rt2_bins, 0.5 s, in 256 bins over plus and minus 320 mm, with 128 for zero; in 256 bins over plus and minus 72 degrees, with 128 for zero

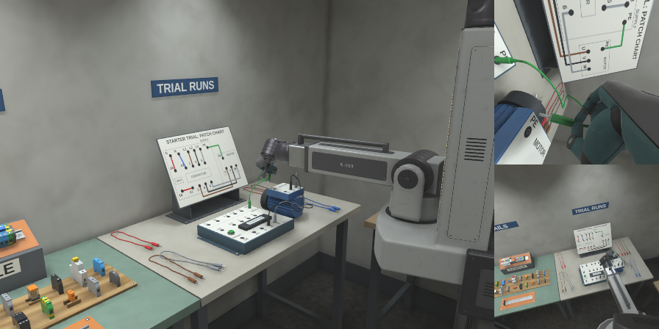R 629 -306 195, -22 -70 -68, 94 -35 6, 0, tips 18 42 102, 20 53 103, 7 33 70, -8 28 64, -17 31 56. Base. Camera 34 1213 667, 41 -88 -26, -91 -42 -1

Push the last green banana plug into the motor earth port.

0 118 122 124 121 128 126 255 128 127 128 128 129 129 128 128 128 128 128 128 128 128 128 128 128 128
